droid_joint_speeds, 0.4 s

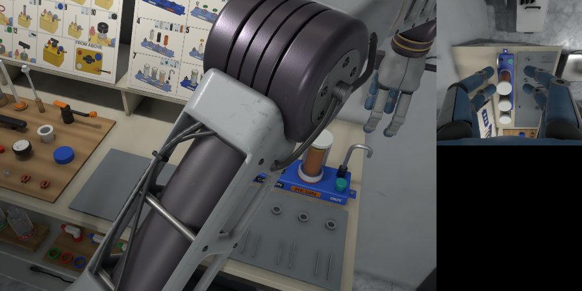R joints 25 41 62 0 77 154, 910 -290 266, 0 0 -100, -100 -2 0, 50, tips 19 -33 147, 18 33 147, -18 33 147, -18 -33 147. Torso joints 392. Camera 287 -162 748, 66 21 -72, 32 -95 2

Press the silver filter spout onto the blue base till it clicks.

done
